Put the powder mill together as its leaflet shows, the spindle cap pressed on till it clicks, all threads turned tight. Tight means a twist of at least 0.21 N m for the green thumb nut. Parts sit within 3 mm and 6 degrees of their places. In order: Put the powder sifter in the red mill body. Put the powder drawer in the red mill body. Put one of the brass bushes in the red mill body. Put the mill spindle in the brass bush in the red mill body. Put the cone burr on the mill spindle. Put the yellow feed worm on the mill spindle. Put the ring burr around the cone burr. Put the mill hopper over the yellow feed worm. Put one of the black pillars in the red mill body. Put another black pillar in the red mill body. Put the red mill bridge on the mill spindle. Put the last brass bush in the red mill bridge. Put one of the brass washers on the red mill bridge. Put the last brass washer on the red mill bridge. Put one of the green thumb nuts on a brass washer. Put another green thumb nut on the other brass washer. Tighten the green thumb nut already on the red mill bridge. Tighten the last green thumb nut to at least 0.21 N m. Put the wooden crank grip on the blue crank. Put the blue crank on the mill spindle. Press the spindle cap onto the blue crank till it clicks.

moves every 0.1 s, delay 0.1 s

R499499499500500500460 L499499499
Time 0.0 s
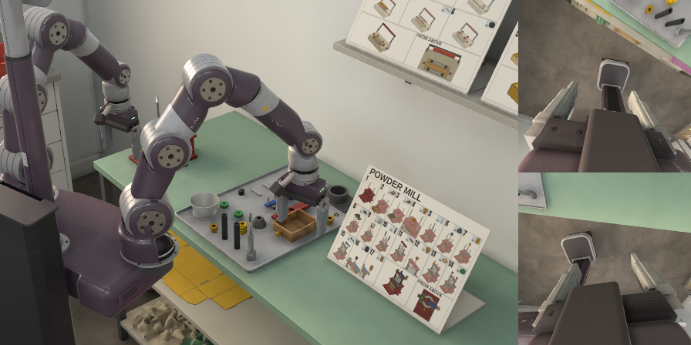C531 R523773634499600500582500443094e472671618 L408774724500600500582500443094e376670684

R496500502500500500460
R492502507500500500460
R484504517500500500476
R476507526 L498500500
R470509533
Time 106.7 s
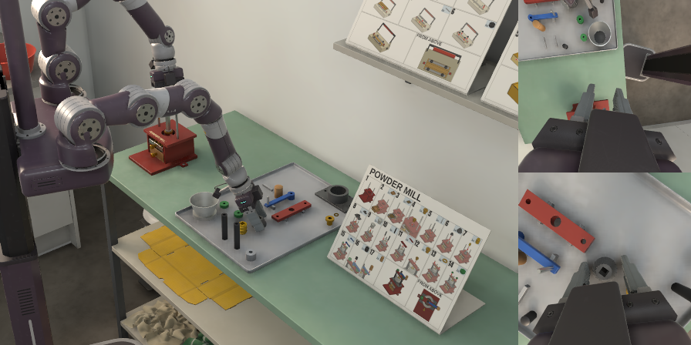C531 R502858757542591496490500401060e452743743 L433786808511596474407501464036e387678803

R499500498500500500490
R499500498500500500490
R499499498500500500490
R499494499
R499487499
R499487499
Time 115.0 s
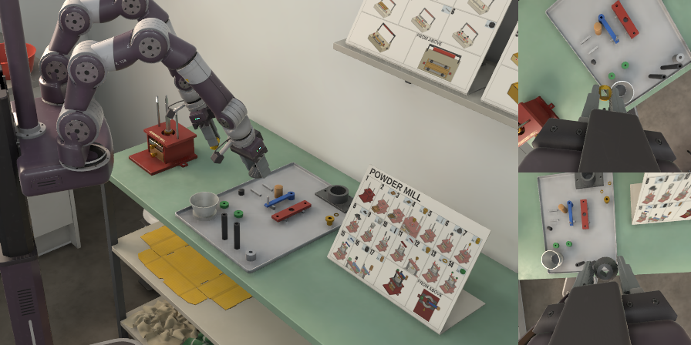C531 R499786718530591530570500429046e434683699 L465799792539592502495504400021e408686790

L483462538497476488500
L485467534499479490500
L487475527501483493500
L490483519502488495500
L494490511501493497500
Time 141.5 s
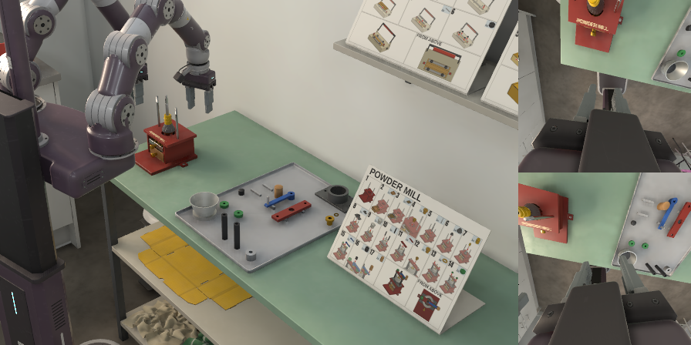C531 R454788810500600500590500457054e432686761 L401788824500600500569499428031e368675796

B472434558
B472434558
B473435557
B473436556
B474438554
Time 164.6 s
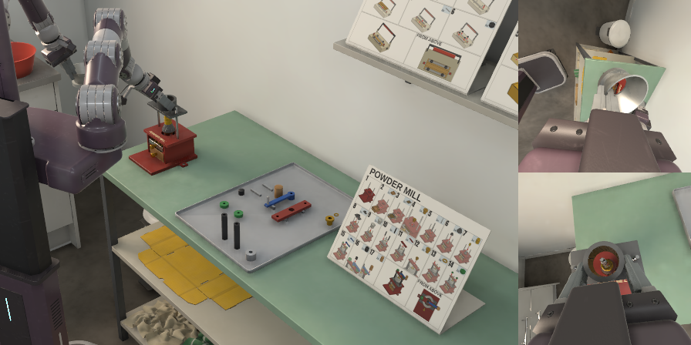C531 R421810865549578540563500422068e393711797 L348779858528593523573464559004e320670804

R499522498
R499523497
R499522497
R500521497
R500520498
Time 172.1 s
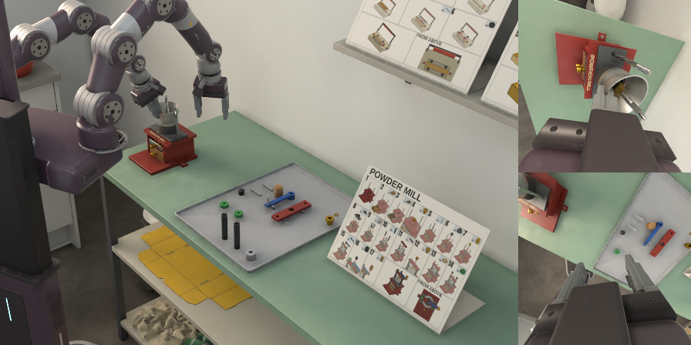C531 R464787801502599512598500481073e429680759 L416817860527594522573465558004e365712815

L499503500
L499504500
L498504499
L498504499
L498506499
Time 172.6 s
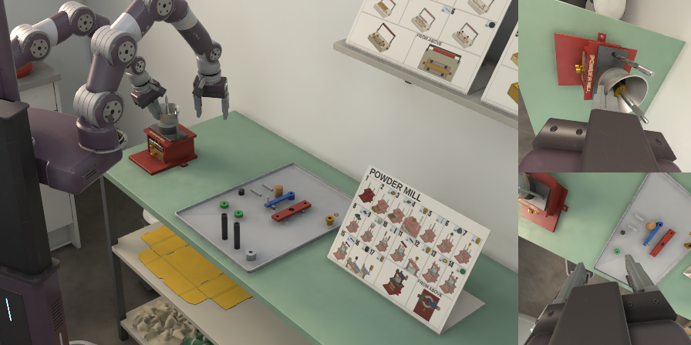C531 R464787801502599512598500481073e429680759 L416818860528593523573464558004e365713815

L499499500500500500500
hold
L499499500
hold
hold
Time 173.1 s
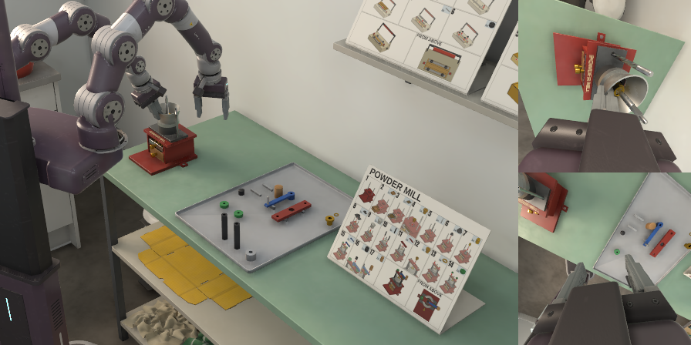C531 R464787801502599512598500481073e429680759 L417818860528593523573464558004e365713815

hold
hold
L498499499499500500500
hold
hold
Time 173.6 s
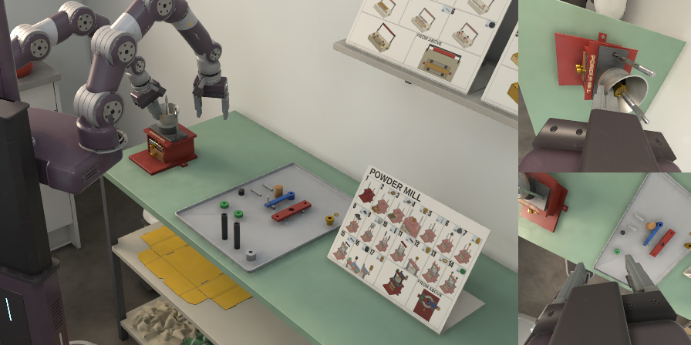C531 R464787801502599512598500481073e429680759 L416818860528594522573465558004e365713816

hold
L499499498
L498499498
hold
L498500499499500500500
L498501499
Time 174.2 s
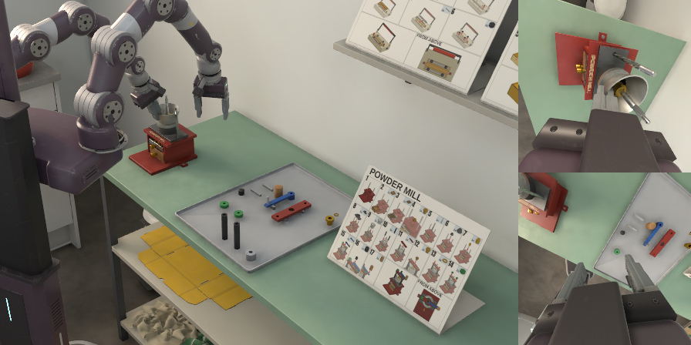C531 R464787801502599512598500481073e429680759 L416818859528593522573464558004e365713815

L498502499
L499503499
L499503499
hold
hold
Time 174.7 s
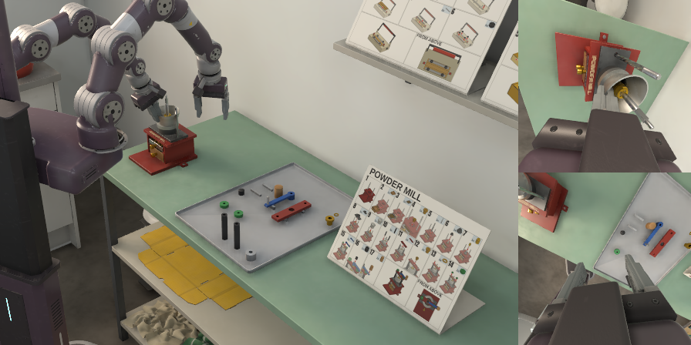C531 R464787801502599512598500481073e429680759 L416820859528594521573465558004e365714816

L498500499500500500517
hold
hold
L499499500
L499497500
L498492499
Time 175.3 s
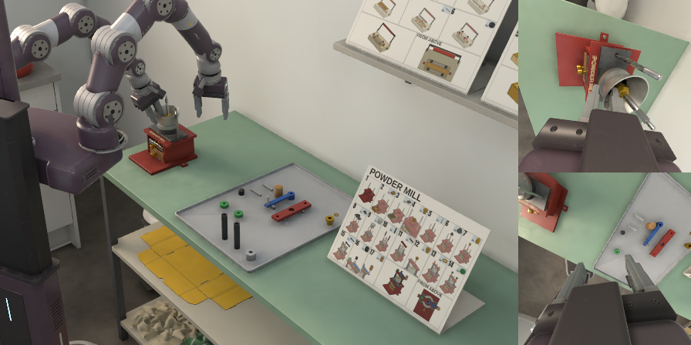C531 R464787801502599512598500481073e429680759 L416820859528594521573465558021e365714816

L496484497
L492474496499502500500
L485468495498506502500
L473468493496513506500
L462471491494520509500
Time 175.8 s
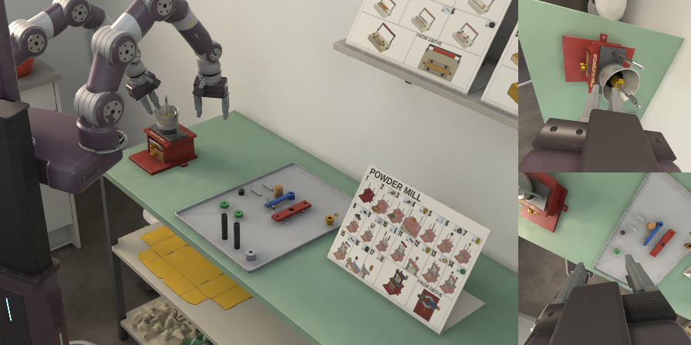C531 R464787801502599512598500481073e429680759 L410807857526595517580469552021e360702814

L457472492494524511500
L455472492495525512500
L455472492495524513500
L458474493496522512500
L464478495498519511500
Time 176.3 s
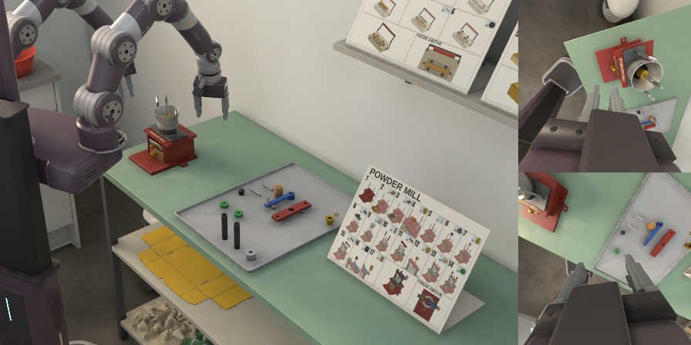C531 R464787801502599512598500481073e429680759 L388793854510599501598490515021e349689813

L471483496499515509500
L480488497499511506500
L487492498499507504500
L494496499
hold
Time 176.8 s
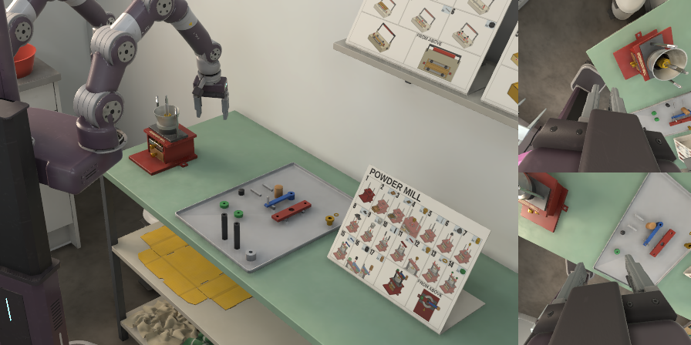C531 R464787801502599512598500481073e429680759 L379788853501600500600499498021e346685812

hold
hold
hold
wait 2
L499499499 B500498498
B499491489
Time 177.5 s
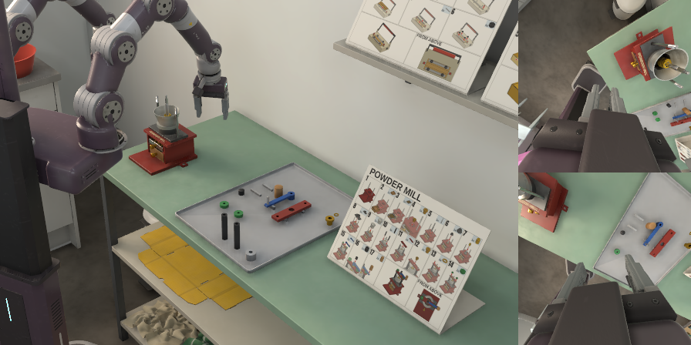C531 R464787801502599512598500480073e429680759 L379788853500600499600500498021e346685812

B498479475
B496467459
B494456446
B492447436
B491442430
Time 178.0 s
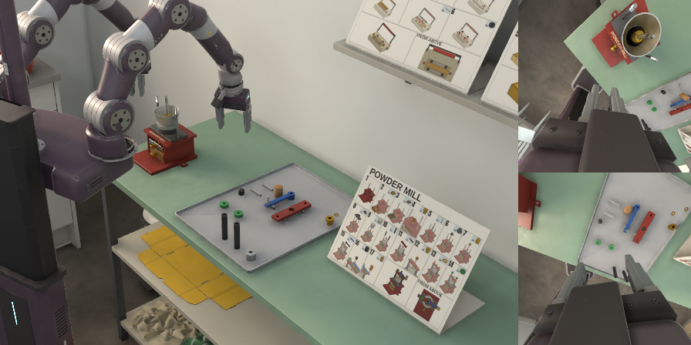C531 R490787770504599512594500465073e449680733 L414788835500600499598500482021e375685799

B491442429
B491444431
B492449438
B494458449
B496470462
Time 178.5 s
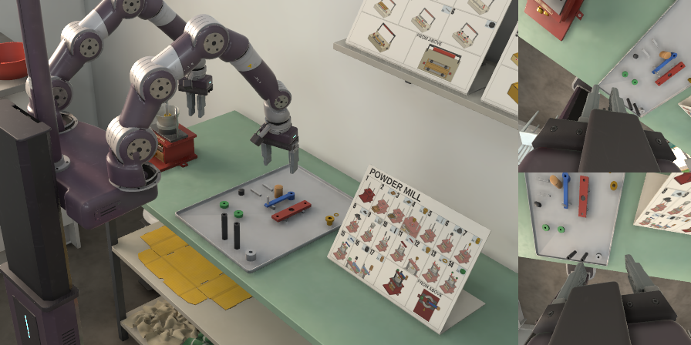C531 R516787721506599511584501445073e466680699 L456787801500600500592500461021e407685778

B498483478
hold
hold
hold
hold
